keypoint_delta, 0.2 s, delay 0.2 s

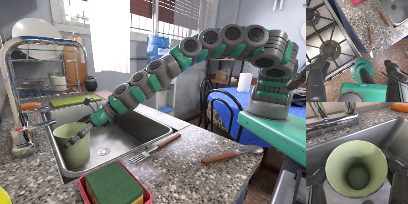R -287 274 476, -81 56 -19, -23 0 97, 110, tips 0 -65 146, 12 63 147, -12 61 147. L 320 47 239, -34 94 -2, -12 -3 99, 126, tips 0 75 145, 12 -74 147, -12 -74 147. Camera 384, 1 29 96, 100 -2 0

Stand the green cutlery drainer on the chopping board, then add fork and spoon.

R516470512497500515504500485t500509501i500492501m500493501 L500500500
